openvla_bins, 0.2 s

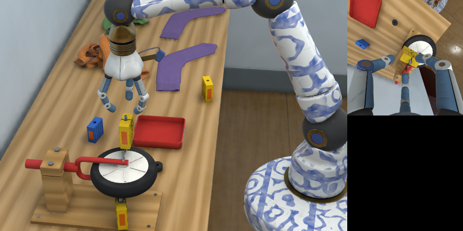R -115 -29 1403, 0 81 59, -14 59 -80, 52, tips 0 -34 146, 30 17 147, -29 17 147. Base. Camera 1091, 0 -81 -58

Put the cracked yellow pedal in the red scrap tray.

129 140 136 128 127 127 82 128 129 129 128 129 129 127 128 129 128 128 128
